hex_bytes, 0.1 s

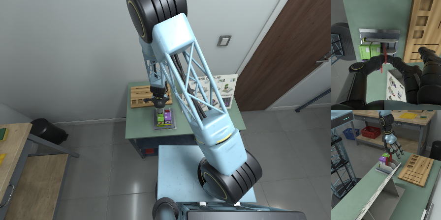R -39 904 525, -1 100 8, -7 -8 99, 0, tips 0 -12 174, 30 94 176, 0 8 177, -30 95 176. Base. Camera 1069, 0 87 49, 100 0 0

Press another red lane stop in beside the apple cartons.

7FC7F180880B81D7F5FFF800800800800800800800800800800800800800800800
